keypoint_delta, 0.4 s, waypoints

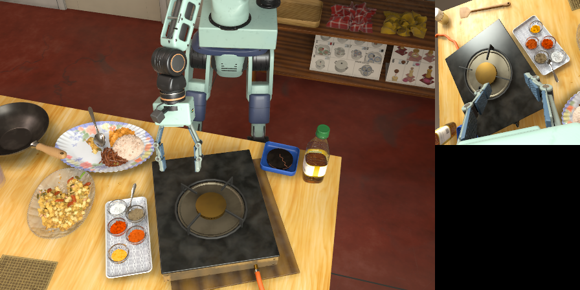R -105 929 793, 6 92 -40, -99 12 12, 85. Camera 1113, 0 73 68, 100 0 0

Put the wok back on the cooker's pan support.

R422512573483483464512504506
